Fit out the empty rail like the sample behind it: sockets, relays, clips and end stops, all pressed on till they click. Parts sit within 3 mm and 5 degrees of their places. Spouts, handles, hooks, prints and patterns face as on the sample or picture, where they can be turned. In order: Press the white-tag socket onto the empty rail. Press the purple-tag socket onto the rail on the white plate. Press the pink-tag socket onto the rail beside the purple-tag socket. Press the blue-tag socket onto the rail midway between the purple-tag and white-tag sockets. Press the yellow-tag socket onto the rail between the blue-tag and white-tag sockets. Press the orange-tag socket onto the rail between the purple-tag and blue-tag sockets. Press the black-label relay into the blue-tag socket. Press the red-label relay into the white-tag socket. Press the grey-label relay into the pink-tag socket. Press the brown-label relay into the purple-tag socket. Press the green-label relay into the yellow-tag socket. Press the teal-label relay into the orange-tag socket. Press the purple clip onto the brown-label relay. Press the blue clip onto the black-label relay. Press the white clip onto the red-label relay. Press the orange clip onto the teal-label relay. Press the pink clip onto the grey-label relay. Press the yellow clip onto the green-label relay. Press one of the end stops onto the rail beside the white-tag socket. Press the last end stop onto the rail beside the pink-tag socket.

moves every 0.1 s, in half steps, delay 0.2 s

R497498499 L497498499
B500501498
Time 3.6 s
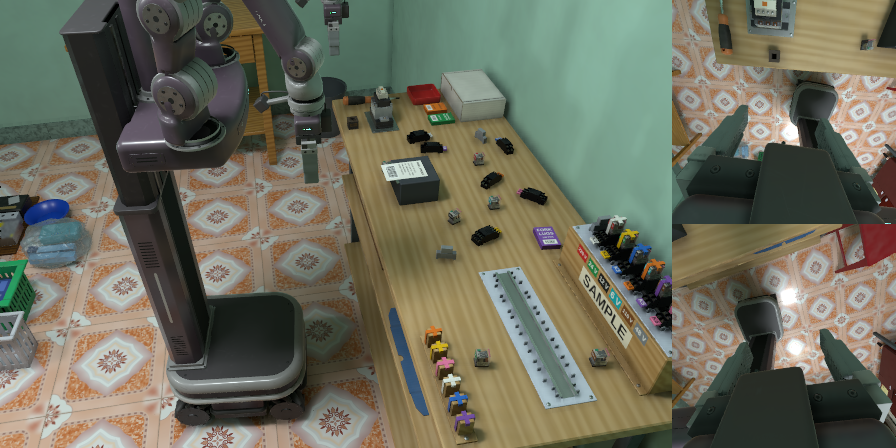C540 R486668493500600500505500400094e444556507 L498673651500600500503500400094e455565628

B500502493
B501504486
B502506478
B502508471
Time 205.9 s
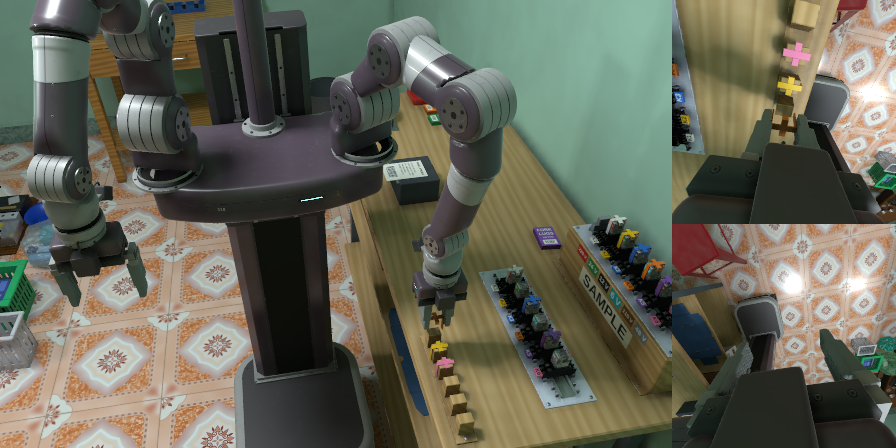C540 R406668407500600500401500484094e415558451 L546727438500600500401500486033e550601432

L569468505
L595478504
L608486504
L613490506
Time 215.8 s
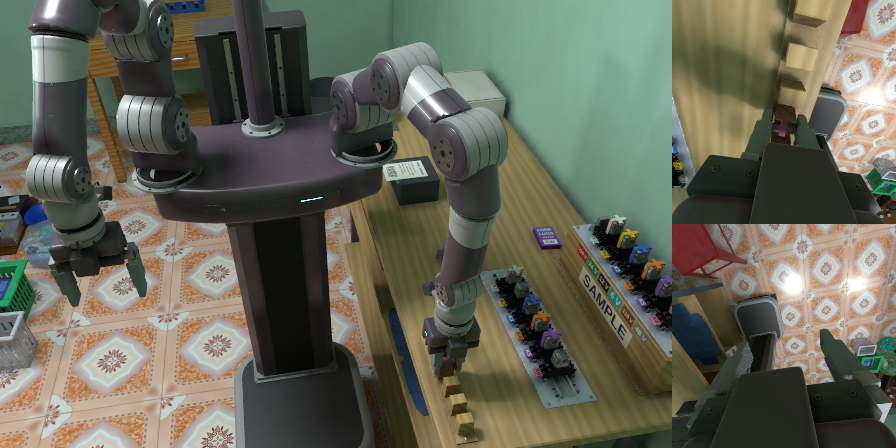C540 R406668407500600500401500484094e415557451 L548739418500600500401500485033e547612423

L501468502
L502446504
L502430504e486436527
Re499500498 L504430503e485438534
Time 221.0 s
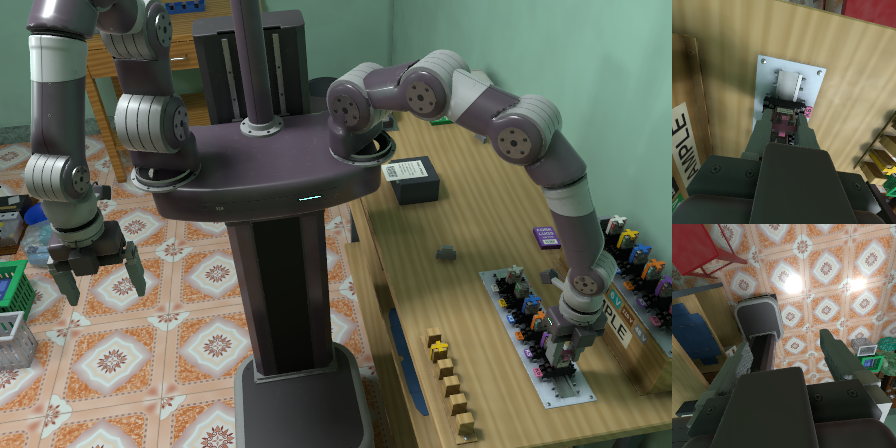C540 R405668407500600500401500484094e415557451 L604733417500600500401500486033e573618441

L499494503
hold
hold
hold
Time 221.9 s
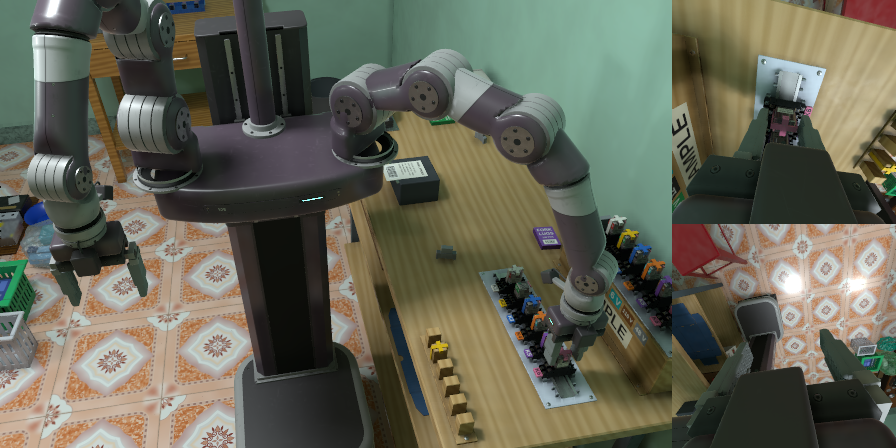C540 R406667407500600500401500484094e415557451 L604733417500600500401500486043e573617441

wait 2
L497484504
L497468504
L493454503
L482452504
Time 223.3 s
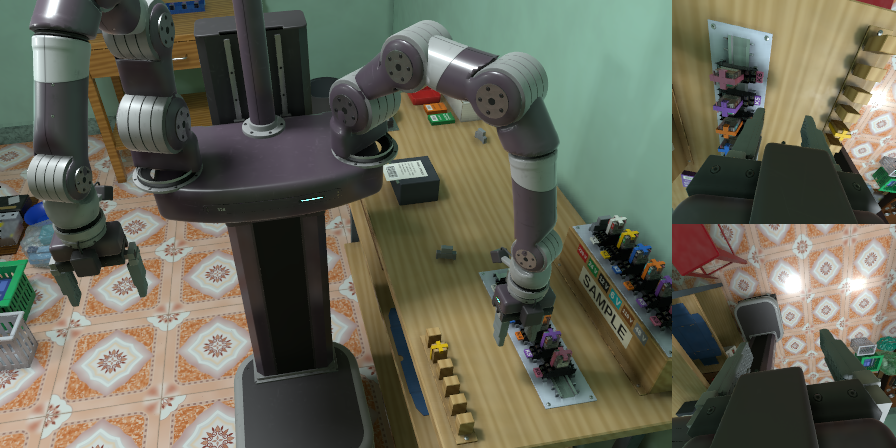C540 R406668407500600500401500484094e415557451 L580723422501600500401501486052e561598438

L399512519
L419518516
L450524511
L478526504
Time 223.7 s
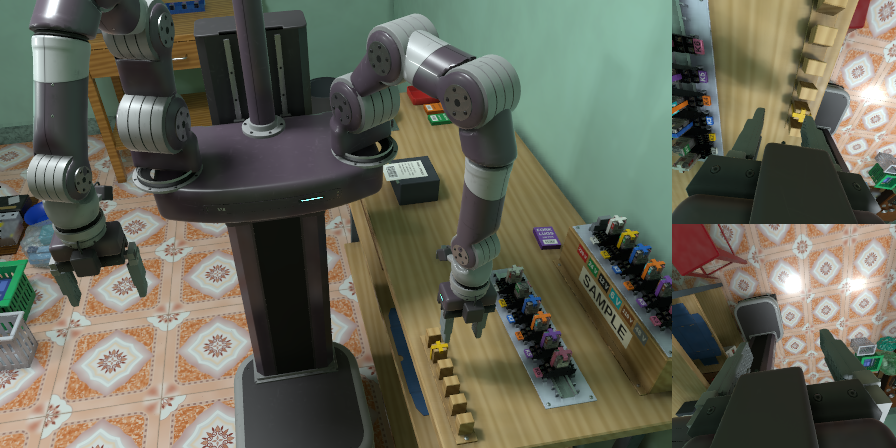C540 R406668407500600500401500484094e415557451 L553725427500600500401500486052e549597433

L495518503
L499506503
hold
Le516498482
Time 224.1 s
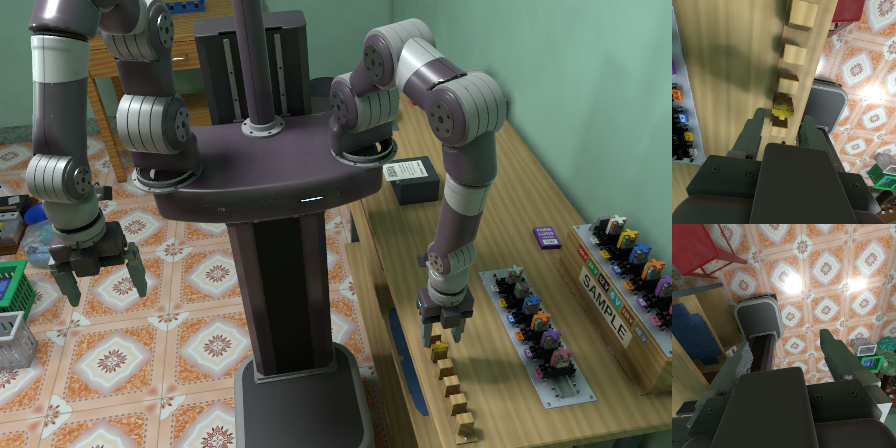C540 R406668407500600500401500484094e415557451 L547730428500600500401500486052e546602430

Le516498482
Le512500488
Le509500491
Le509500491
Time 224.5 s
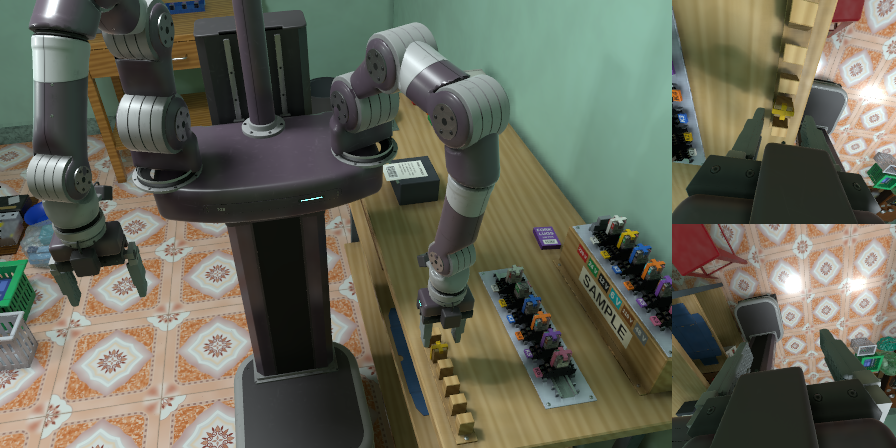C540 R406668407500600500401500484094e415557451 L547730428500600500401500486052e547602428

Le509500491
Le509500491
L499500503
Le509500491
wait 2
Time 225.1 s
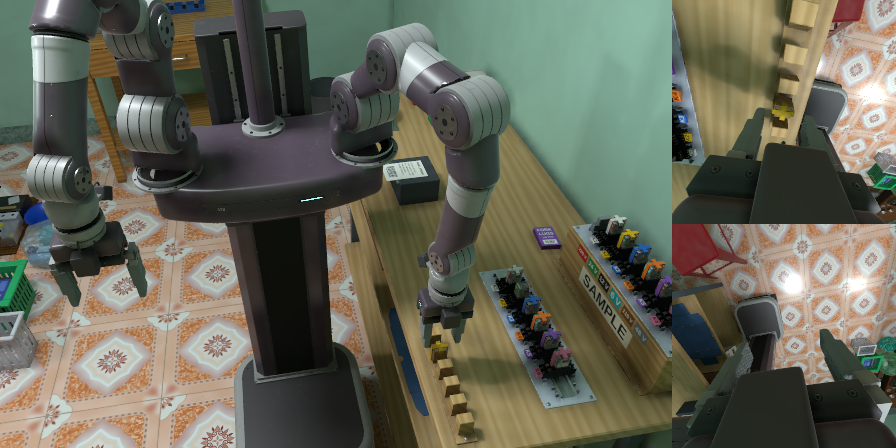C540 R406668407500600500401500484094e415557451 L547730428500600500401500486052e547602428

hold
L500514504
L502528504498498501500
L502534504
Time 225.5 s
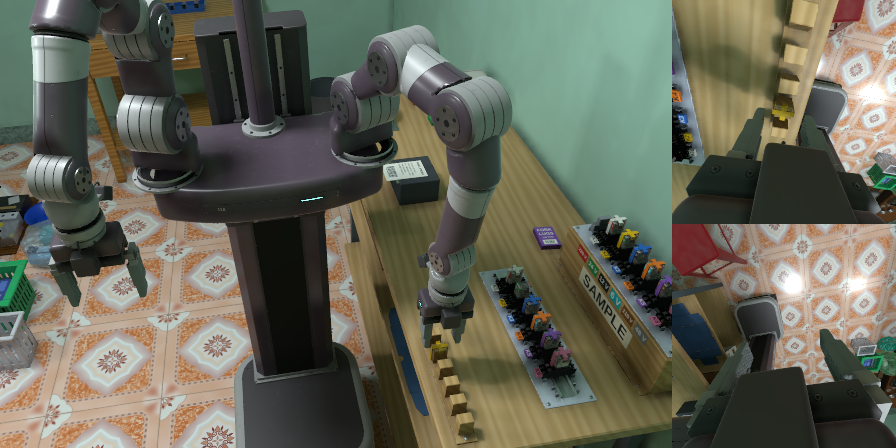C540 R406668407500600500401500484094e415557451 L547730428500600500401500486052e547602428

L501530502
L500522500
L500514500
L499508503
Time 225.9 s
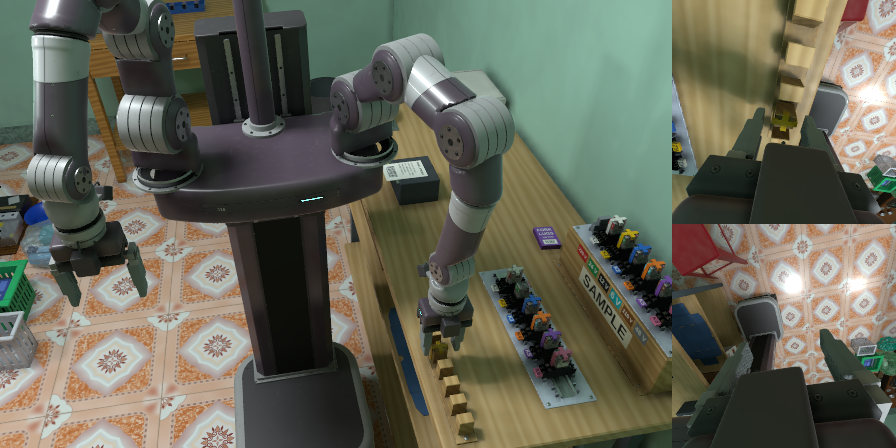C540 R406668407500600500401500484094e415557451 L547737428499600500401499486052e549609427

L499504503
hold
hold
L500498500500500500460
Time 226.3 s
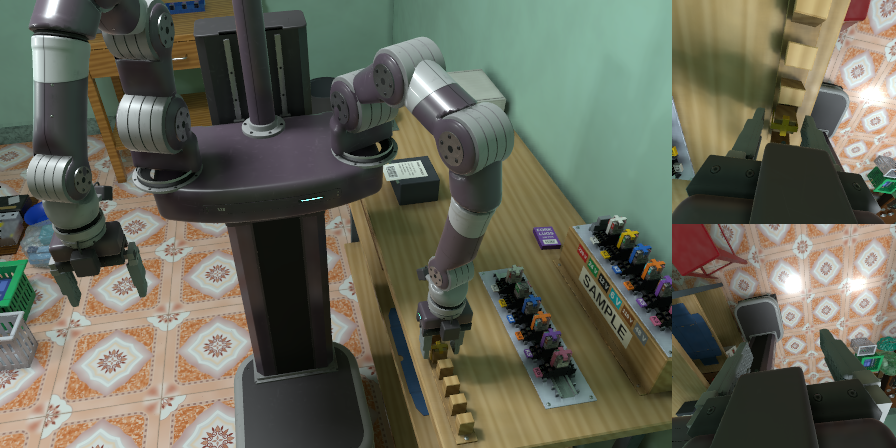C540 R406668407500600500401500484094e415557451 L547739428500600499401500486052e549611426

L500498500500500500460
L499498503500500500460
L499500503500500500490
L499500503500500500490
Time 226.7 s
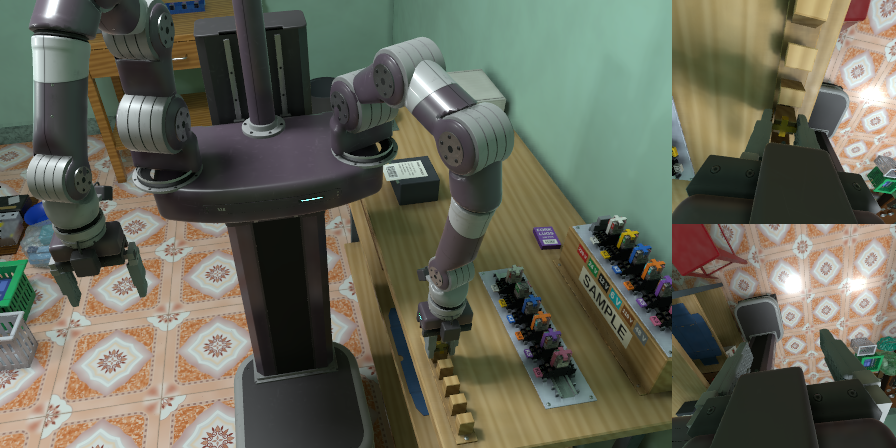C540 R406668407500600500401500484094e415557451 L547739428500600500401500486033e549611426

L499500503500500500490
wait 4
Le505500487
hold
Le512502474
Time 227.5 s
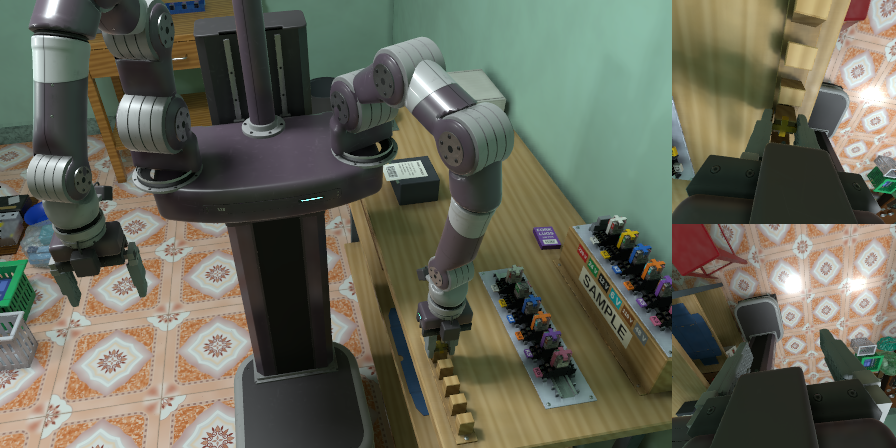C540 R406668407500600500401500484094e415557451 L547739428500600500401500486033e549611426

Le512502474
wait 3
L498496501
L499484503
L499466503
L499444503
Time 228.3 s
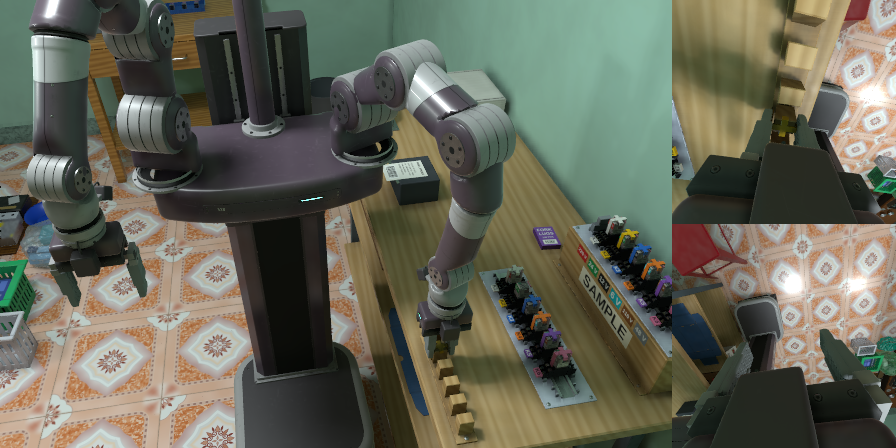C540 R406668407500600500401500484094e415557451 L547739428500600500401500486033e549611425

L501428502
L503432507
L513444514
L541458531
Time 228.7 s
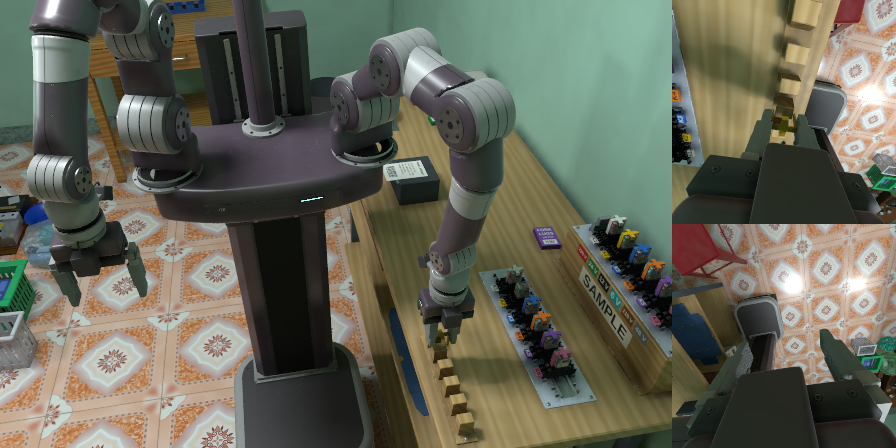C540 R406668407500600500401500484094e415557451 L547730428500600499401500486033e548600428

L570470549
L587482563
L597490569
L600492570
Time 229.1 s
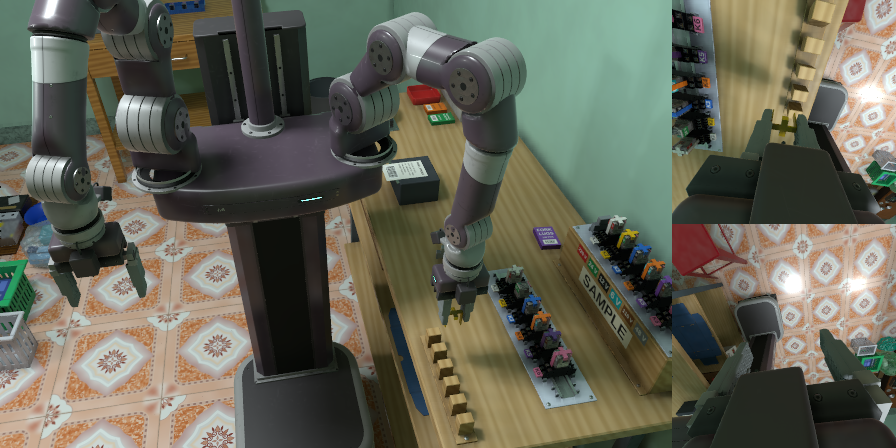C540 R406668407500600500401500484094e415557451 L555719434499600499401499486033e554591437

L599492568
L588490560
L575492551
L569494543
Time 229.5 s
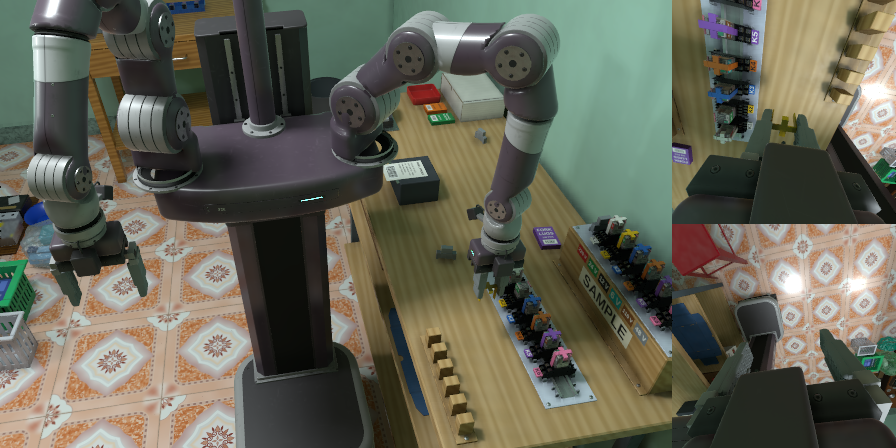C540 R406667407500600500401500484094e415557451 L575718449499600499401499486033e571590453

L569498543
L567502543
L548514531
L521524517
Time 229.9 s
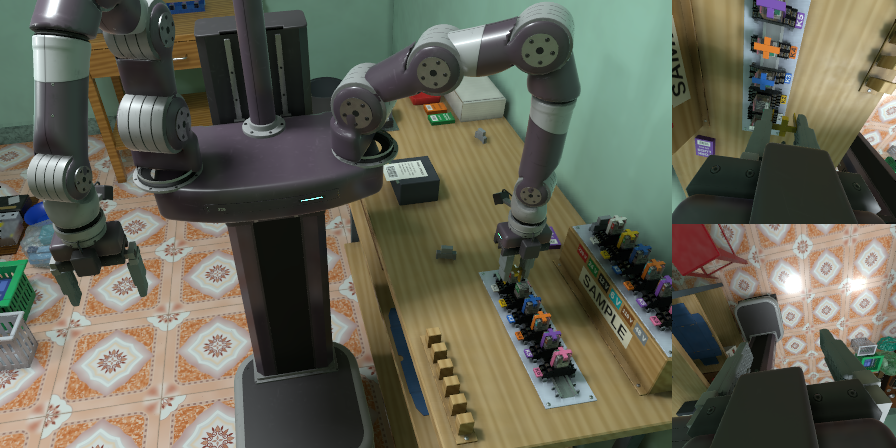C540 R406668407500600500401500484094e415557451 L590717459500600500401500486033e580590463

L505518506
hold
hold
hold
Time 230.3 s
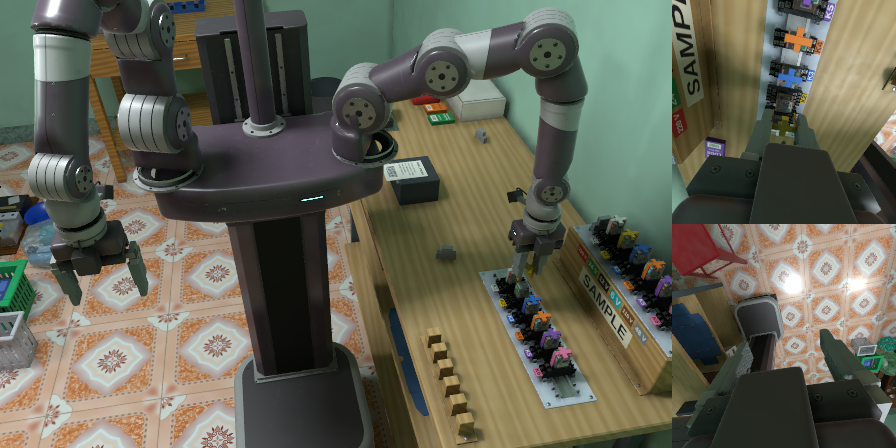C540 R406667407500600500401500484094e415557451 L597721463499600500401499485033e583595468

hold
hold
hold
L497498499
hold
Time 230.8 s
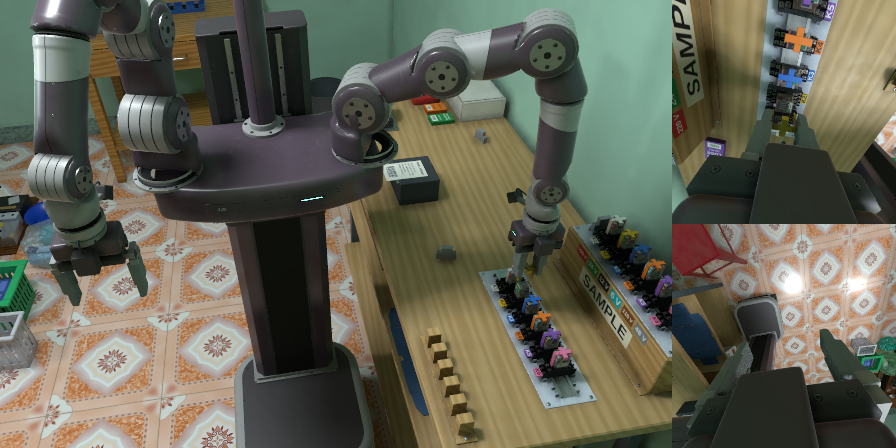C540 R406667407500600500401500484094e415557451 L597721463500600500401500486033e583595468

hold
hold
L497506499
L499512498
L499516498
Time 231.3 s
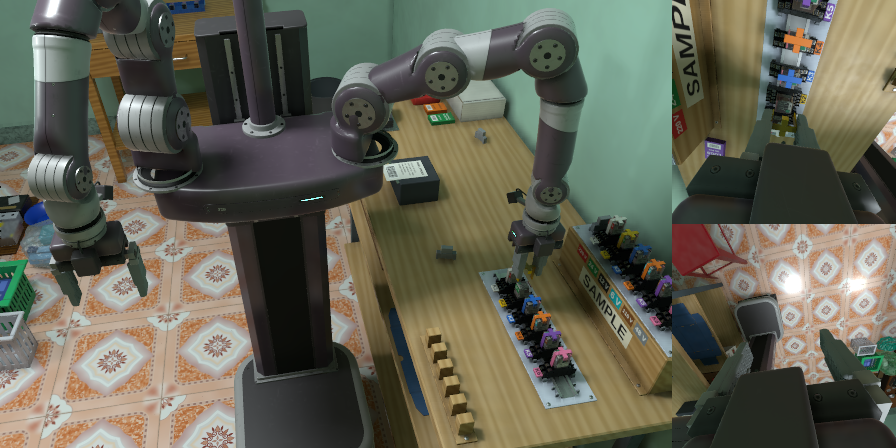C540 R406667407500600500401500484094e415557451 L597721463500600500401500486033e583595467

L500518500
L500522500
L498526501
L498526501
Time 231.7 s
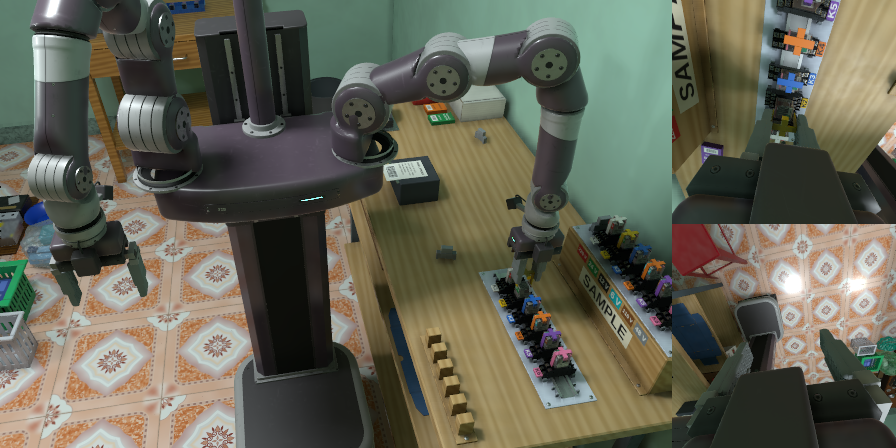C540 R406667407500600500401500484094e415557451 L597726463499600500401499486033e585598467

L498524501
L499516498
L499510498
L499506498
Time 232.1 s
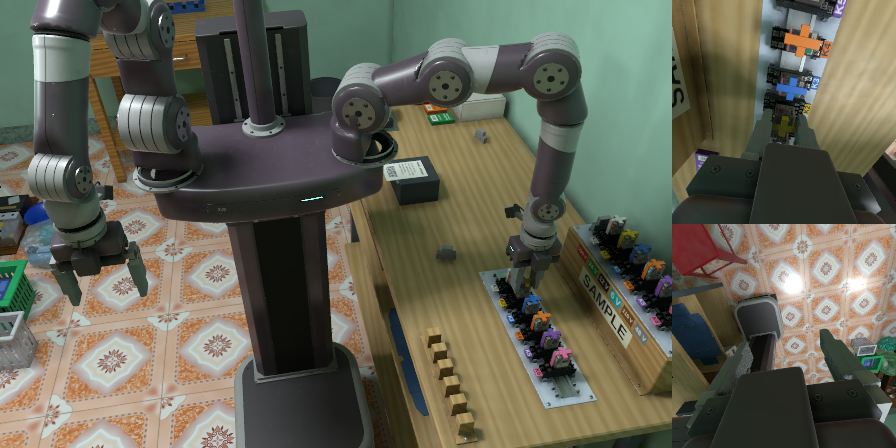C540 R406667407500600500401500484094e415557451 L597731463499600500401499486033e586604466

L498504501
hold
hold
L498504501
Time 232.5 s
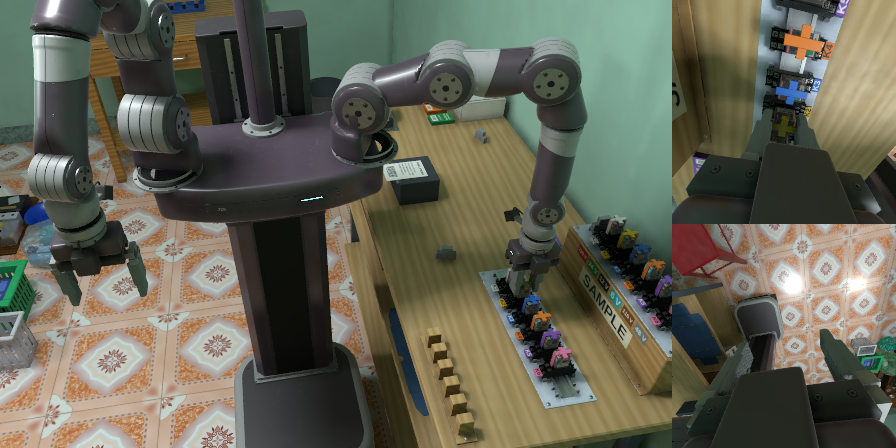C540 R406667407500600500401500484094e415557451 L597733462500600500401500486033e587606466

L498508501
L498514501
L498520501
L498526501
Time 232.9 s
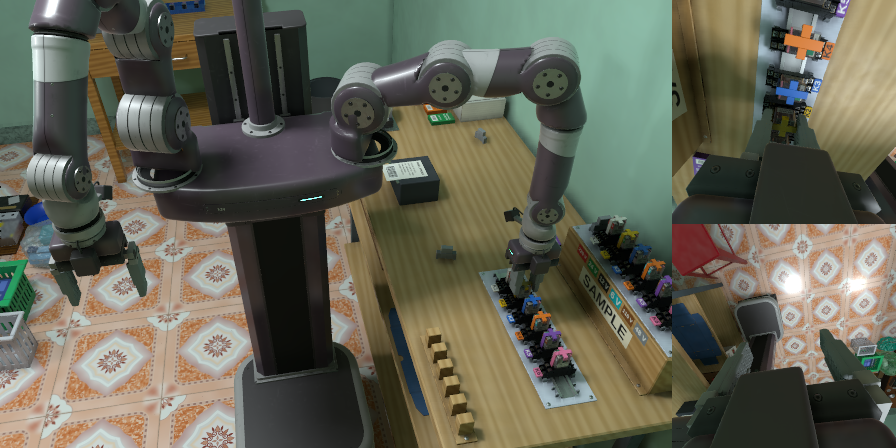C540 R406667407500600500401500484094e415557451 L597733463500600500401500486033e587606466

L498528501
L500528500
L500526500
L498518501
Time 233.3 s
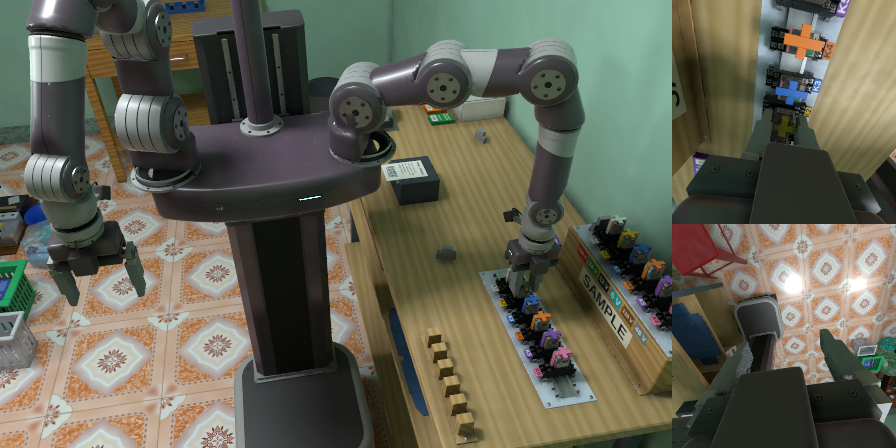C540 R405668407500600500401500484094e415557451 L597733463500600500401500486033e587607466

L498508501
L498500501
L498496501
L498494501
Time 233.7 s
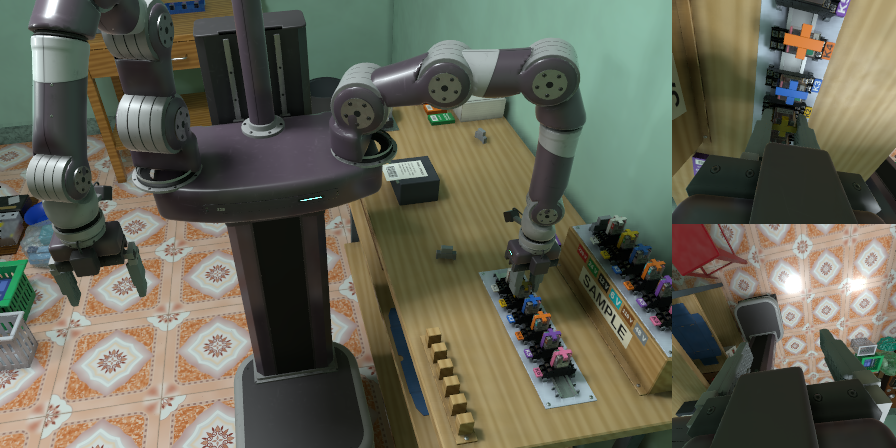C540 R406668407500600500401500484094e415558451 L597733463500600500401500486033e587606466

hold
hold
L498496501500500500510
L498498501
L496498502500500500500
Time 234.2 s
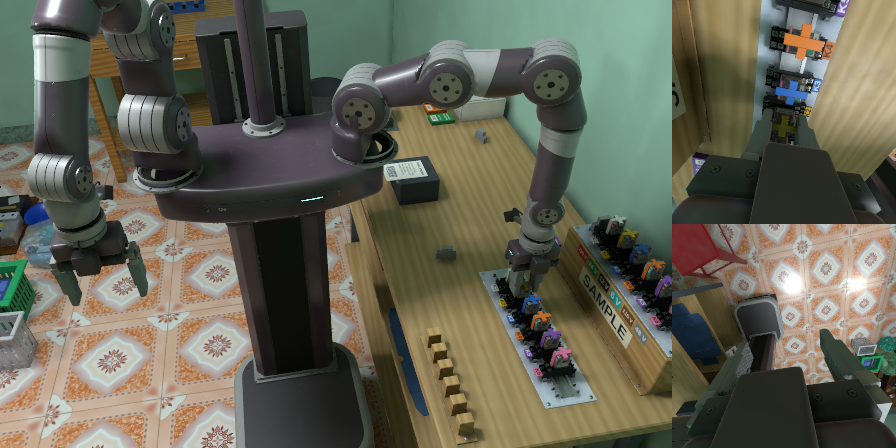C540 R406667407500600500401500484094e415557451 L597733463500600500401500486033e587606466

hold
hold
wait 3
L498484501
L498466501
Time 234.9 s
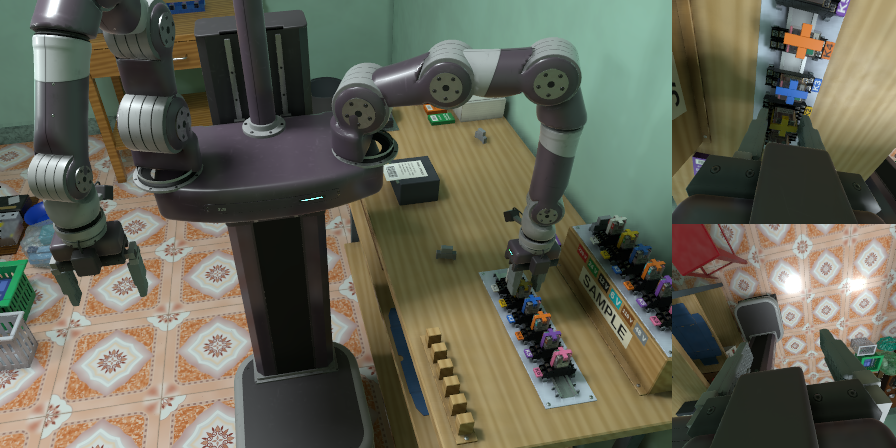C540 R406667407500600500401500484094e415557451 L597733463500600500401500486043e587606466

L495452503500498500500
L489450510500492500500
L481464520500482500500
L473480528500474500500
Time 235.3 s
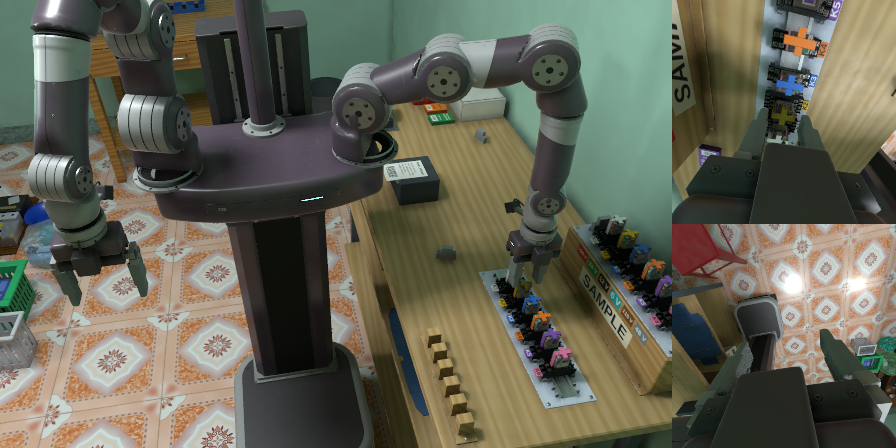C540 R406667407500600500401500484094e415557451 L597727463500600500401500485043e585600467

L471490532500470500487e488488526
Re500500500 L464496541498462501500
L453502551498454501500
L449506555498448501500
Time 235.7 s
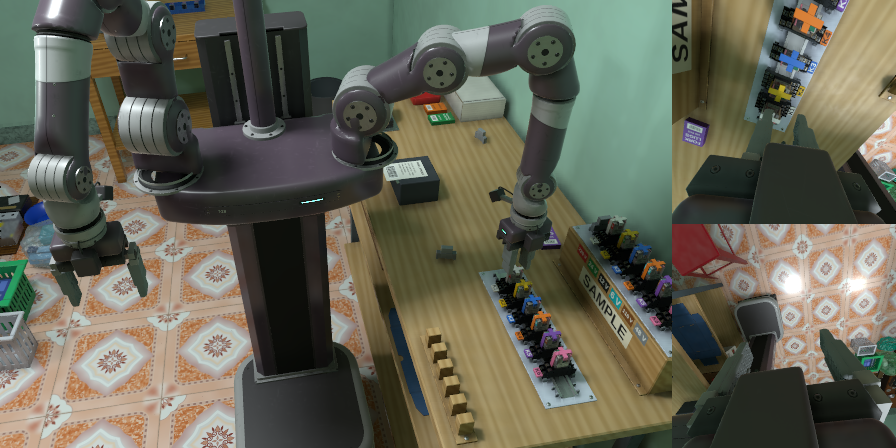C540 R406668407500600500401500484094e415558452 L592722469500600500406500465030e583595471

L440512564498440501500
L434512576500430500500
L430512582500424500500
L428514583500424500500
